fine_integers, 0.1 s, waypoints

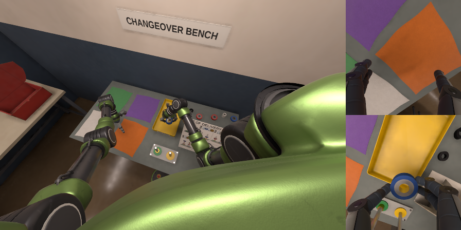R 459 -139 169, 5 -1 -100, -17 -99 0, 48, tips 0 -32 145, 12 32 146, -12 33 146. L 599 221 123, 0 0 -100, -100 0 0, 126, tips 0 75 145, 12 -74 147, -12 -74 147. Base. Head -22 62. Camera 95 -24 981, 43 -18 -88, -37 -93 0
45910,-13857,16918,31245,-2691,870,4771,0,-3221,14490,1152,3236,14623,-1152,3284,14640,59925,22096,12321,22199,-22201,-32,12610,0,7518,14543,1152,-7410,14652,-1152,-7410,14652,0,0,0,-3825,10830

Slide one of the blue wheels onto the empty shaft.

39613,-9946,17501,31373,-2209,421,3286,0,-1932,14176,1151,2225,14438,-1152,2161,14449,59919,22076,12397,22208,-22213,-14,12610,0,7519,14542,1151,-7410,14652,-1152,-7410,14652,32,-51,-5,-3855,10815
